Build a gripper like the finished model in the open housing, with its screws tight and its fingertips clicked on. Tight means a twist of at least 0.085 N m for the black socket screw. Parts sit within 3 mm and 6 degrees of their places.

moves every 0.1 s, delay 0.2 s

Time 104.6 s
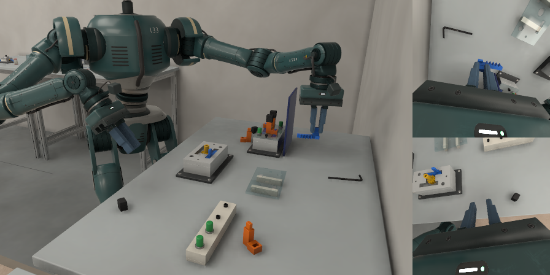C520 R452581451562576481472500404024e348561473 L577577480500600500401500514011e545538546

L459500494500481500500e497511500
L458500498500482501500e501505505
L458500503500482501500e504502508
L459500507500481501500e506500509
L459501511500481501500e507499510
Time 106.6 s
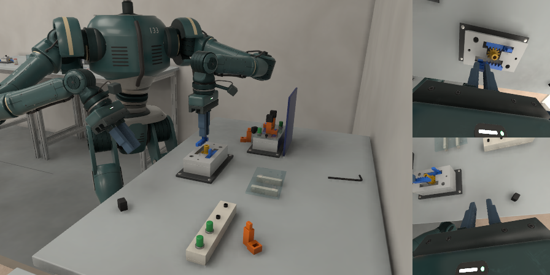C520 R452581451562576481472500404024e348561473 L498586492501600500462500407011e546542548

hold
hold
hold
hold
hold
hold
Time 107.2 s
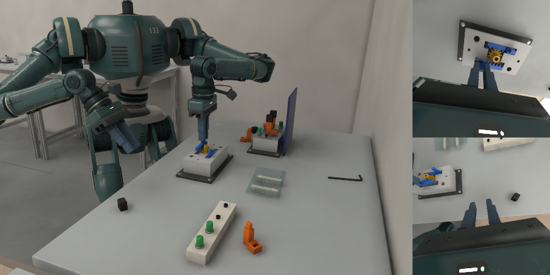C520 R452581451562576481472500404024e348562473 L497589492500600500465500406011e546543548

L500501500500499500500
L501502500
L501503500
L500504500
L500505500
L500506500
L500506500
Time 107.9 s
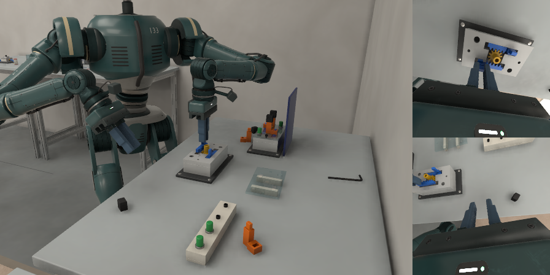C520 R452581451562576481472500404024e348562473 L498590492500600500466500406011e546544548

L500500500
hold
hold
hold
hold
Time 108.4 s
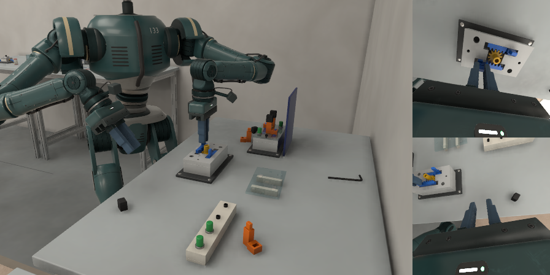C520 R452581451562576481472500404024e348562473 L497590492500600500466500406011e545544548

hold
L500501500
L500502500
L500503500
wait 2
L500500500
L500497500
L500496500
hold
L500500500
L500501500
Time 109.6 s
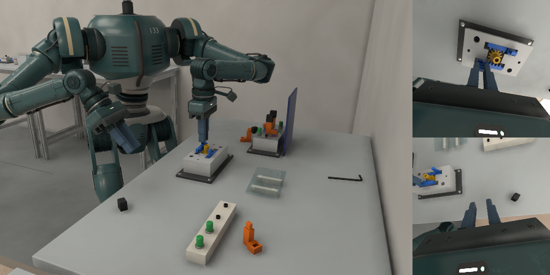C520 R452581451562576481472500404024e348562473 L497590492500600500466500406011e546544548

hold
hold
hold
L500502500
L500505500
L500506500
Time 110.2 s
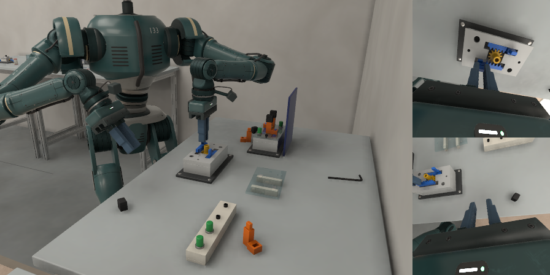C520 R452581451562576481472500404024e348561473 L497590492500600500466500406011e546544548

L500506500
L500500500
hold
hold
hold
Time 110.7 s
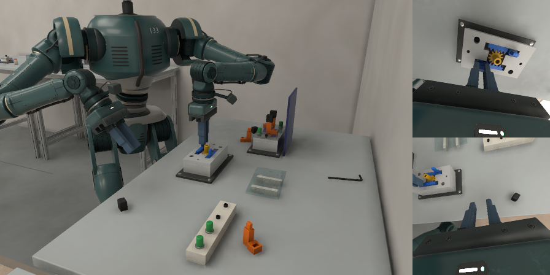C520 R452581451562576481472500404024e348562473 L497591492500600500466500406011e545545549

hold
hold
L500501500
L500502500
hold
L500501500
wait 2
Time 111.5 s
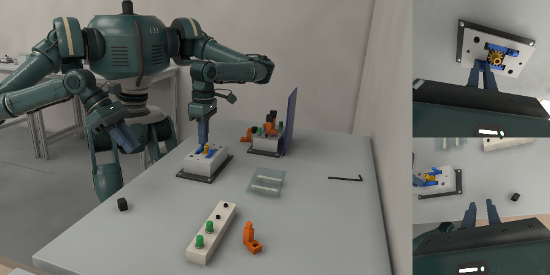C520 R452581451562576481472500404024e348561473 L497592492500600500466500406011e545544549

hold
L500501500
L500503500
L500505500
L500506500
hold
L500500500
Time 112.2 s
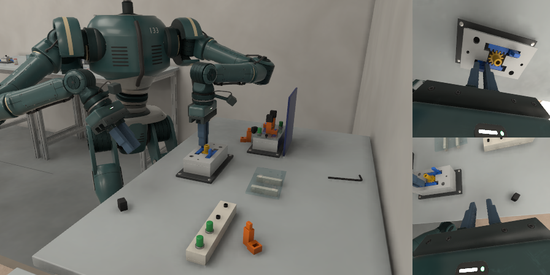C520 R452581451562576481472500404024e348561473 L497593492500600500466500406011e545545549

hold
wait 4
L500500500500500500510
hold
hold
hold
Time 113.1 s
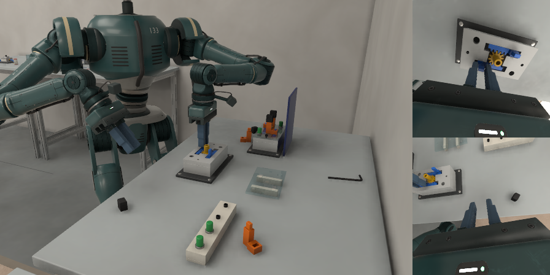C520 R452581451562576481472500404024e348562473 L497593492500600500466500406021e545545549

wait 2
L500496500
L500492500500501500500
L500488500499502500500
L502486500499505499500
L506485500498510496500
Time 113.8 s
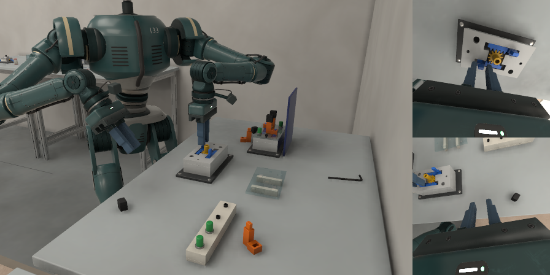C520 R452581451562576481472500404024e348561473 L497591492500600500465500406021e545545549

L509486500497514494500
L511488500496516493500
L512490500496516493500
L514490500496517494500
L514491500496517494500
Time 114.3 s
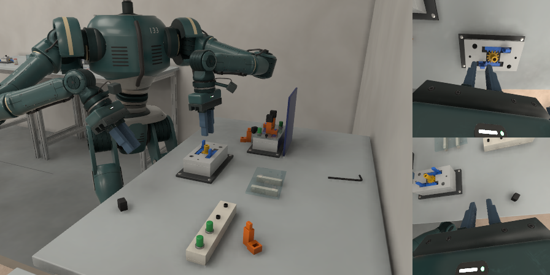C520 R452581451562576481472500404024e348562473 L502583492510599493443499418021e548539550

L514492500495516494500
L513492500494516495500
L514491499494516496500
L514492499494517496500
L514492499493517496500
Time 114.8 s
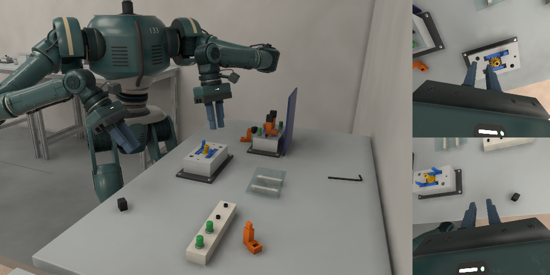C520 R452581451562576481472500404024e348562473 L509579492515597481422500437021e551536556

L513492500493516496500
L513493500493516497500
L513493500493516498500
L514493500493516498500
L513493500493517498500
